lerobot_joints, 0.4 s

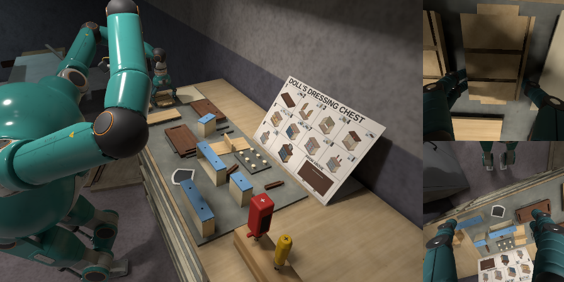R joints 133 51 -51 104 122 -115 6, 367 -62 328, 0 0 -100, 0 100 0, 126, tips 0 -75 146, 12 74 147, -12 74 147. L joints 68 115 -61 104 -73 67 28, 402 524 33, 0 0 -100, 95 32 0, 87, tips 0 55 145, 12 -50 146, -12 -50 146. Torso joints 380. Base. Camera 469 -730 689, 12 79 -60, 99 -15 0
{"right_j1.pos": 133.4, "right_j2.pos": 51.2, "right_j3.pos": -50.5, "right_j4.pos": 104.5, "right_j5.pos": 122.4, "right_j6.pos": -115.2, "right_j7.pos": 5.6, "right_grip.pos": 100, "right_thumb_x.pos": 0.0, "right_thumb_y.pos": -74.9, "right_thumb_z.pos": 145.6, "right_index_x.pos": 11.5, "right_index_y.pos": 73.6, "right_index_z.pos": 146.7, "right_middle_x.pos": -11.5, "right_middle_y.pos": 73.6, "right_middle_z.pos": 146.7, "left_j1.pos": 68.3, "left_j2.pos": 114.7, "left_j3.pos": -61.3, "left_j4.pos": 104.0, "left_j5.pos": -73.0, "left_j6.pos": 67.5, "left_j7.pos": 28.3, "left_grip.pos": 69, "left_thumb_x.pos": 0.0, "left_thumb_y.pos": 54.6, "left_thumb_z.pos": 145.5, "left_index_x.pos": 11.5, "left_index_y.pos": -50.1, "left_index_z.pos": 146.5, "left_middle_x.pos": -11.5, "left_middle_y.pos": -49.8, "left_middle_z.pos": 146.5, "t1.pos": 380.0, "forward.pos": 0.0, "left.pos": 0.0, "turn_left.pos": 0.0}

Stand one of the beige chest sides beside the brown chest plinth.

{"right_j1.pos": 133.4, "right_j2.pos": 51.3, "right_j3.pos": -50.5, "right_j4.pos": 104.5, "right_j5.pos": 122.4, "right_j6.pos": -115.2, "right_j7.pos": 5.6, "right_grip.pos": 100, "right_thumb_x.pos": 0.0, "right_thumb_y.pos": -74.9, "right_thumb_z.pos": 145.6, "right_index_x.pos": 11.5, "right_index_y.pos": 73.6, "right_index_z.pos": 146.8, "right_middle_x.pos": -11.5, "right_middle_y.pos": 73.6, "right_middle_z.pos": 146.8, "left_j1.pos": 69.3, "left_j2.pos": 116.0, "left_j3.pos": -59.7, "left_j4.pos": 103.9, "left_j5.pos": -71.6, "left_j6.pos": 70.2, "left_j7.pos": 27.7, "left_grip.pos": 55, "left_thumb_x.pos": 0.0, "left_thumb_y.pos": 31.7, "left_thumb_z.pos": 145.4, "left_index_x.pos": 11.5, "left_index_y.pos": -33.4, "left_index_z.pos": 146.5, "left_middle_x.pos": -11.5, "left_middle_y.pos": -33.7, "left_middle_z.pos": 146.5, "t1.pos": 380.0, "forward.pos": 0.0, "left.pos": 0.0, "turn_left.pos": 0.0}
